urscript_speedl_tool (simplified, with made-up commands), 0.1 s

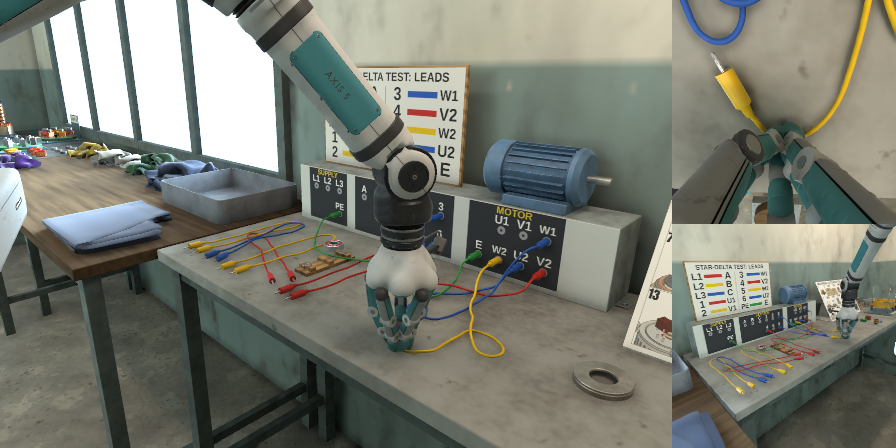R 90 385 640, 1 100 1, -12 1 -99, 0, tips 0 -8 149, 8 -3 151, 2 3 149, -8 4 151, -10 -5 149. Camera 403, 0 31 95, 100 1 0

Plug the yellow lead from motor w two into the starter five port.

speedl(in_tool([0.020, 0.082, -0.005, 0.00, 0.00, 0.00]), a=5)
rq_move(210)
set_thumb([0.000, 0.000, 0.000])
set_index([0.000, 0.000, 0.000])
set_middle([0.000, 0.000, 0.000])
set_ring([0.000, 0.000, 0.000])
set_little([0.000, 0.000, 0.000])
